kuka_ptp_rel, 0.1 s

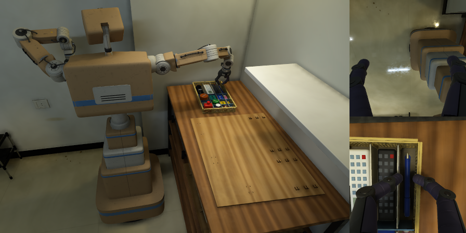R joints 11 101 -38 56 -48 34 161, 265 -764 59, 36 -3 -93, -8 -100 0, 16, tips 0 -16 146, 0 16 147. L joints 127 44 -102 131 -83 26 -94, 306 270 165, 0 0 -100, 0 -100 0, 126, tips 0 75 146, 0 -74 147. Torso joints 416. Base. Camera -1161 -133 882, 78 -15 -60, -18 -98 1

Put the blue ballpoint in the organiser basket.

R: PTP_REL {A1 -0.68, A2 0.05, A3 0.71, A4 -0.05, A5 -0.05, A6 0.04, A7 0.08}
R: GRIP(15.9)
